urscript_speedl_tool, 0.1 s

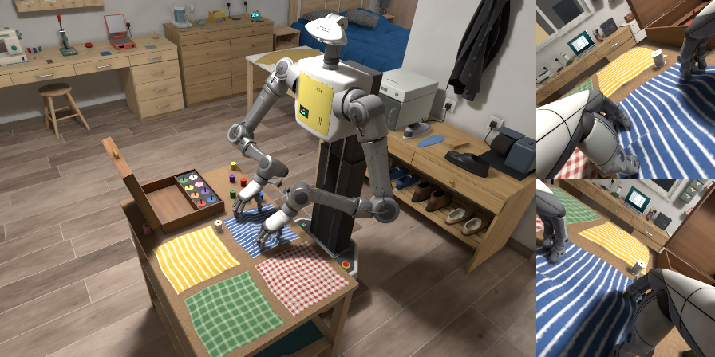R -55 1038 1151, 2 100 -7, -86 -2 -51, 86, tips 10 -2 134, 24 98 135, 7 103 135, -11 99 131. L 35 1038 1004, -5 100 5, 86 1 51, 55, tips 13 -18 135, 24 -80 135, 6 -98 135, -11 -98 131. Base. Camera 1054, 1 59 81, 100 -2 0

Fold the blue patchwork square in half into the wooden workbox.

speedl(in_tool([0.000, 0.005, 0.004, 0.00, 0.00, 0.00]), a=5) # right
rq_move(72) # right
set_thumb([0.000, 0.107, 0.006]) # right
set_index([0.000, -0.060, 0.000]) # right
set_middle([0.000, 0.000, 0.000]) # right
set_ring([0.000, -0.019, 0.000]) # right
speedl(in_tool([-0.004, -0.005, -0.005, 0.00, 0.00, 0.00]), a=5) # left
rq_move(189) # left
set_thumb([0.008, 0.023, 0.006]) # left
set_index([0.002, 0.024, -0.006]) # left
set_middle([-0.001, 0.042, -0.002]) # left
set_ring([0.000, 0.034, 0.000]) # left
set_base([0.000, 0.000, 0.00])
